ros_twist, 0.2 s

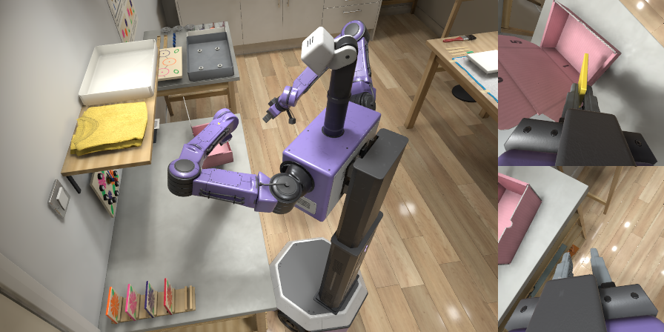R 480 -241 123, 57 -1 -82, -3 -100 0, 34. L 534 63 182, 52 -14 -84, -83 16 -54, 11. Base. Camera -260 745 1150, 45 -50 -74, -78 -62 -6

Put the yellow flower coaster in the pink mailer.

right_twist: {linear: {x: 0.000, y: 0.000, z: 0.000}, angular: {x: 0.00, y: 0.00, z: 0.00}}
right_gripper: {position: 0.034}
left_twist: {linear: {x: 0.176, y: -0.146, z: -0.118}, angular: {x: 0.30, y: -0.52, z: -0.35}}
left_gripper: {position: 0.000}
cmd_vel: {linear: {x: 0.000, y: 0.000}, angular: {z: 0.00}}
